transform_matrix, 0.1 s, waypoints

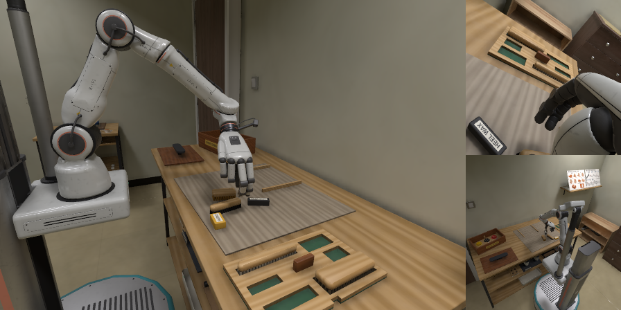R 548 -194 92, 1 -1 -100, -19 -98 1, 52, tips 21 30 176, 34 103 178, 9 103 178, -14 57 94, -30 55 85. Base. Camera 206 -870 440, 40 87 -29, 91 -41 1
matrix: 0.983 -0.185 0.014 0.548 -0.185 -0.983 -0.014 -0.194 0.016 0.011 -1.000 0.092; gripper: 0.052; thumb: 0.021 0.030 0.176; index: 0.034 0.103 0.178; middle: 0.009 0.103 0.178; ring: -0.014 0.057 0.094; little: -0.030 0.055 0.085
base: 0.000 0.000 0.000

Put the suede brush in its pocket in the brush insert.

matrix: 0.987 -0.161 0.003 0.535 -0.161 -0.987 0.003 -0.134 0.002 -0.004 -1.000 0.084; thumb: 0.022 0.030 0.176
